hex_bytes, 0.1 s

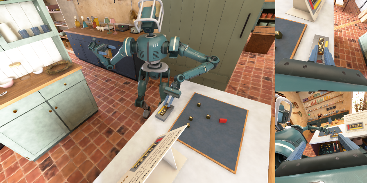R -276 372 1022, 85 7 -52, -52 4 -85, 110. L 138 649 616, -51 59 -63, -78 1 63, 21. Base. Camera 1516, -7 64 77, 99 11 0

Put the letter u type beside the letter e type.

8008008008008008000007FB808816800800800E3F800800800
